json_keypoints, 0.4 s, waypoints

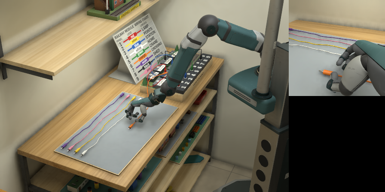R 341 590 854, -23 55 -80, 92 39 0, 10, tips 17 29 107, 18 65 108, 6 44 75. Base. Camera -1199 1541 2102, 71 -47 -52, -55 -84 0
{"arm": {"points": [369.3, 523.9, 949.7, 327.1, 584.2, 853.7, 355.2, 596.0, 853.6], "thumb": [17.3, 28.9, 106.9], "index": [17.5, 64.9, 107.7], "middle": [6.2, 43.8, 74.5]}, "base": [0.0, 0.0, 0.000]}

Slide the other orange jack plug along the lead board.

{"arm": {"points": [363.4, 543.5, 925.4, 319.8, 599.5, 827.5, 347.3, 612.6, 827.4], "thumb": [17.3, 29.6, 107.4], "index": [17.2, 63.8, 108.3], "middle": [6.1, 44.2, 73.9]}, "base": [0.1, 0.0, 0.000]}
